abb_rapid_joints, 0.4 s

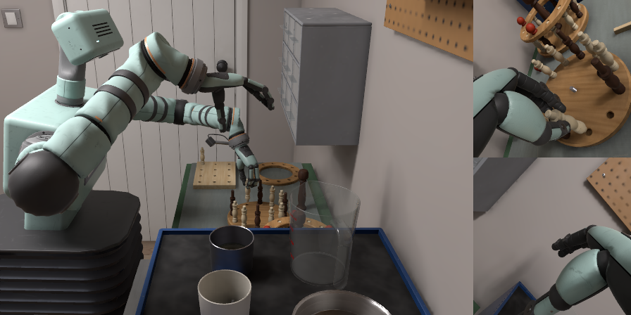R joints 91 92 -34 124 103 -87 77, 496 -236 443, 42 8 -90, 89 17 43, 81, tips 13 -10 103, 18 89 104, 3 90 105. L joints 54 61 -39 115 90 -75 30, 510 156 105, 0 0 -100, -66 75 0, 9, tips 13 -28 104, 20 -49 105, 6 -50 105. Torso joints 180. Base. Camera 484 -1071 710, -1 92 -39, 100 1 0
T_ROB_R: MoveAbsJ [91.3,92.3,-33.5,123.8,103.3,-87.4,76.6], vmax, fine, tool0;
T_ROB_R: g_MoveTo 80.6;
T_ROB_R: Set_thumb [12.6,-10.4,103.3];
T_ROB_R: Set_index [17.8,89.0,104.3];
T_ROB_R: Set_middle [3.4,89.7,105.3];
T_ROB_L: MoveAbsJ [54.2,60.7,-38.7,114.6,89.7,-75.5,30.4], vmax, fine, tool0;
T_ROB_L: g_MoveTo 8.9;
T_ROB_L: Set_thumb [13.1,-28.0,104.1];
T_ROB_L: Set_index [19.9,-48.9,105.2];
T_ROB_L: Set_middle [5.6,-50.0,104.9];
Set_torso [179.6];
Set_base [0.0,0.0,0.0];

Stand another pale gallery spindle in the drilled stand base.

T_ROB_R: Set_thumb [12.6,-10.3,103.3];
T_ROB_R: Set_middle [3.4,89.6,105.3];
T_ROB_L: MoveAbsJ [53.4,60.5,-38.8,114.5,88.9,-74.8,30.0], vmax, fine, tool0;
T_ROB_L: g_MoveTo 0.0;
T_ROB_L: Set_thumb [14.0,-37.7,101.1];
T_ROB_L: Set_index [18.8,-43.4,103.3];
T_ROB_L: Set_middle [5.3,-46.3,103.4];
Set_base [-0.1,0.0,0.0];
